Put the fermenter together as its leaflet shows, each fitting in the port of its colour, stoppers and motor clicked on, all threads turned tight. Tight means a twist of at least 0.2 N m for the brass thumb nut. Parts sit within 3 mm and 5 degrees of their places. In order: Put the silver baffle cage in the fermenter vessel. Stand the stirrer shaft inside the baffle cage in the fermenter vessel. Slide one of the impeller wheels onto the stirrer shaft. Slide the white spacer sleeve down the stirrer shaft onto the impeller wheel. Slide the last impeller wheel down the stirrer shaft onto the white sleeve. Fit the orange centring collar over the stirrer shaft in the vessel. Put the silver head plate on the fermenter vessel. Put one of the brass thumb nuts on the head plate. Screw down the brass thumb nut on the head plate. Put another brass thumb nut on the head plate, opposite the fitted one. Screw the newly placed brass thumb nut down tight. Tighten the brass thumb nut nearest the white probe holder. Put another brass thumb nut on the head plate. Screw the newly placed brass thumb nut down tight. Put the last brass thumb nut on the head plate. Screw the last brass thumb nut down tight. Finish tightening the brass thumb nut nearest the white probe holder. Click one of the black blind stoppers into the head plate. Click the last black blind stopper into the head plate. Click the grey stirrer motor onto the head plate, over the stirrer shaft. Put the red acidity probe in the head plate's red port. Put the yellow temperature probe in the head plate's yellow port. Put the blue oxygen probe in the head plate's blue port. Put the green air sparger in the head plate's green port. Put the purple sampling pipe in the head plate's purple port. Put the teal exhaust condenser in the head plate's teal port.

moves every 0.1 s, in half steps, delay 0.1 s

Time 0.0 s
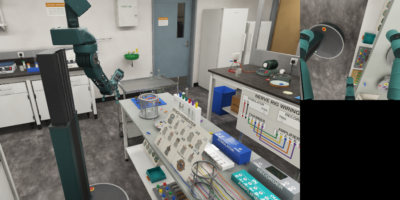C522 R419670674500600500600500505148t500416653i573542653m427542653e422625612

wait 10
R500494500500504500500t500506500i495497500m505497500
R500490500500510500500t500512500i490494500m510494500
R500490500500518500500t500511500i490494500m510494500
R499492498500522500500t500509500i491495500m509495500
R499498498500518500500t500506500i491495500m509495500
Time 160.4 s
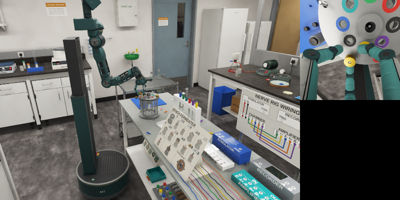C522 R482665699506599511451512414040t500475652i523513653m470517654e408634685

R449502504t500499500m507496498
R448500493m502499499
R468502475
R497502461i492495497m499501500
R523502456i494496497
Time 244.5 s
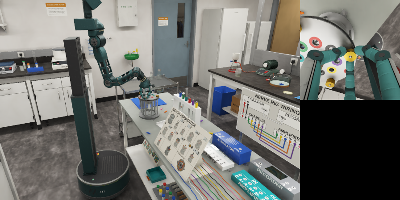C522 R489666670500600500408500461024t500482651i518510653m480512653e414633681

Rt500491501i506504499
Rt500495502i506503500m499501500
Ri502501500
Rt500500501i500500501
hold
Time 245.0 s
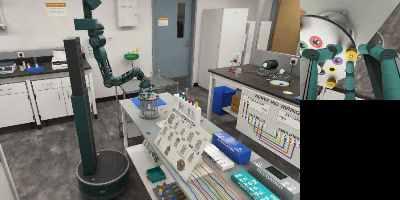C522 R489666670500600500408500462037t500474652i524514652m477513653e414633681

R499488498
R500470500
R503460512500498500500
R506462531500492500500
R509464557500486500500
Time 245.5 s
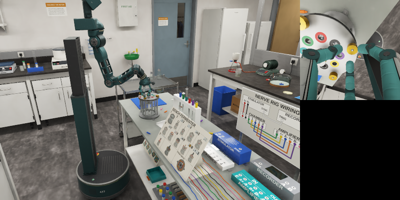C522 R489659673500600500408500460037t500474653i523513653m477513653e417632681

R515462584500480500500
R518460598500476500500
R517460602500476500500
R518464604500476500500
R518466604501476502500
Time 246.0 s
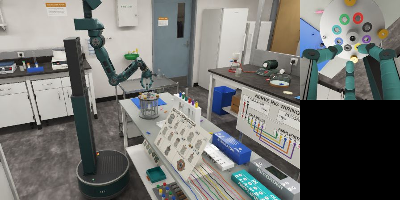C522 R493648698500600499419500442037t500474653i523513653m477513653e426630687

R518468604503478501500
R518468604502480499500
R516472605500480500500
R517474607500480500500
R518476609502482499500
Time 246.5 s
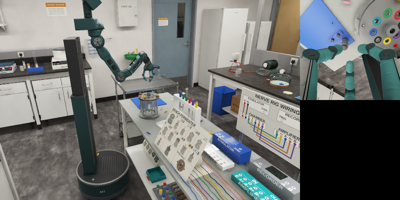C522 R498641726500600499432499427037t500474653i523513653m477513653e437624699

R520478608503484501500
R518480609503484501500
R517484607502486499500
R518486609501488497500
R520488608502488499500
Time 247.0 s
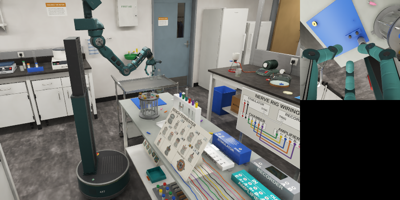C522 R503636755500600499442499418037t500474653i523513653m477513653e445614714

R518490609502488499500
R520494608502490499500
R520496608502492499500
R520498608502492499500
R518500604501494497500
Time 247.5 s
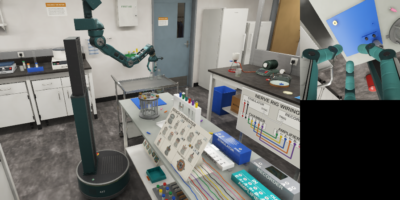C522 R508634784499600499450499413037t500474653i523513653m477513653e451598731

R518504593503494496500
R514508567
R509510538
R506508517502500499500
hold
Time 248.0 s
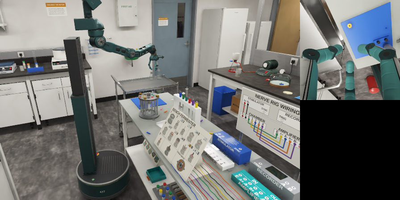C522 R511636800499600500453499412037t500474653i523513653m477513653e454583740

hold
hold
R500504500
R500512500e500512500
R500520500e500522500
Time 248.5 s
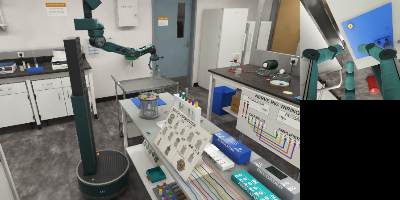C522 R511637800500600500453500412037t500474653i523513653m477513653e454584740

R501528497e500532500
R502534499e500538500
R500544500e500544500
R500552500e500546500
R500556500e500546500
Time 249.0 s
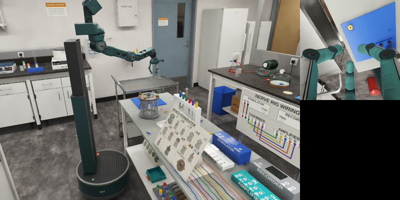C522 R511648800500600500453500412037t500474653i523513653m477513653e454594740

R500552500e500546500
R500548500e500546500
R500544500e500546500
R499544498e500546500
R500544500e500544500
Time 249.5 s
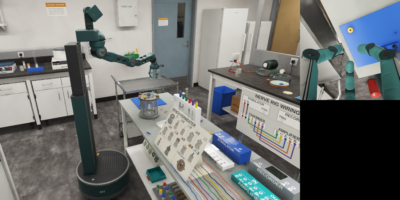C522 R511661800500600500453500412037t500474653i523513653m477513653e454606740

R500546500e500544500
R500546500e500546500
R500544500e500546500
R500546500e500546500
R500544500e500546500
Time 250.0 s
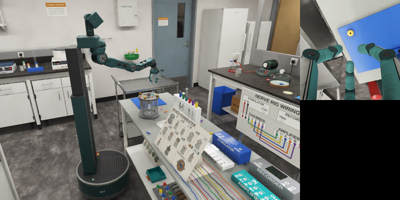C522 R511673800500600500453500412037t500474653i523513653m477513653e454618740

R500546500e500546500
R500544500e500546500
R500546500e500546500
R500544500e500546500
R499544498e500548500
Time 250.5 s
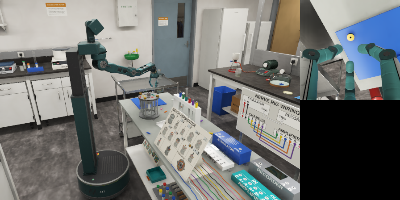C522 R511686800500600500453500412037t500474653i523513653m477513653e454631740

R499546498e500546500
R500544500e500542500
R500542500e500542500
R500540500e500542500
R500538500e500542500
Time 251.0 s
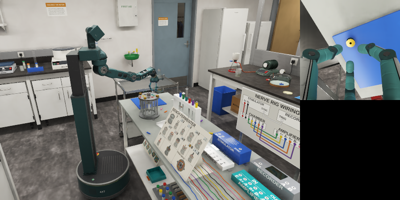C522 R511697800500600500453500412037t500474653i523513653m477513653e454642740

R500532500e500542500
R500524500e500536500
R500516500e500522500
hold
hold
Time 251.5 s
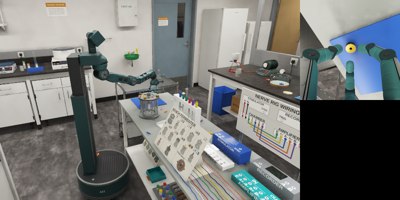C522 R511703800500600500453500412037t500474653i523513653m477513653e454650740

hold
hold
R499512498t500498500i501501500m499501500
R499522498
R499532498
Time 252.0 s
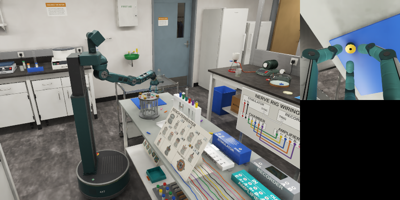C522 R511705800500600500453500412038t500473653i524514653m476514653e454650740

R499536498499500498500
R499530498
R500520500
hold
R500502500
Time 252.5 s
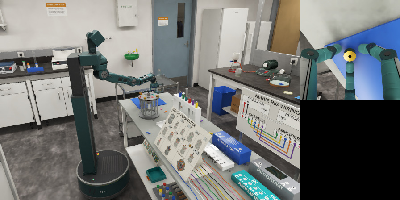C522 R511711800500600499453500412040t500472653i524514653m476514653e454651740

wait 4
R498500501
hold
hold
hold
Rt500505500i495497500m505497500
hold
